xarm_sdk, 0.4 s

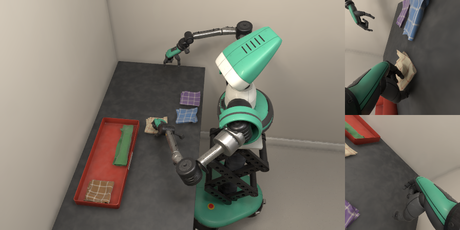R 420 -423 1020, 0 1 -100, 98 17 0, 47, tips 15 4 124, 15 89 125, 6 43 74, -10 40 66, -21 39 59. L 461 8 865, 50 -6 -86, 1 100 -6, 19, tips 14 -23 124, 15 -70 125, 6 -44 74, -10 -40 66, -22 -40 59. Base. Camera 229 1108 2229, 8 -67 -74, -99 -12 0
right.set_servo_cartesian([420.3, -422.8, 1020.4, 179.9, -0.5, 100.0])
right.set_gripper_position(413)
right.move_thumb(15.1, 4.5, 124.4)
right.move_index(14.8, 88.9, 125.3)
right.move_middle(6.5, 43.3, 74.4)
right.move_ring(-9.8, 40.1, 66.1)
right.move_little(-21.1, 39.2, 59.3)
left.set_servo_cartesian([460.7, 7.9, 865.4, -175.7, 30.0, -178.2])
left.set_gripper_position(169)
left.move_thumb(14.0, -23.2, 124.0)
left.move_index(15.2, -70.5, 125.3)
left.move_middle(6.1, -44.0, 74.3)
left.move_ring(-10.0, -40.0, 66.5)
left.move_little(-21.6, -39.5, 59.1)
base.move(0.0, 0.0, 0.0)

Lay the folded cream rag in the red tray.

right.set_servo_cartesian([420.3, -422.8, 1020.1, 179.9, -0.5, 100.0])
right.set_gripper_position(415)
right.move_thumb(15.1, 4.7, 124.3)
right.move_index(14.8, 89.1, 125.2)
right.move_middle(6.4, 42.9, 73.6)
right.move_ring(-9.9, 40.1, 65.6)
right.move_little(-20.9, 39.2, 59.3)
left.set_servo_cartesian([461.4, 8.4, 863.2, -175.7, 29.9, -178.1])
left.set_gripper_position(0)
left.move_thumb(15.7, -33.9, 122.4)
left.move_index(15.9, -60.5, 123.6)
left.move_middle(6.2, -44.0, 72.5)
left.move_ring(-10.0, -40.0, 64.8)
left.move_little(-21.0, -39.0, 58.3)
base.move(0.1, 0.0, 0.0)
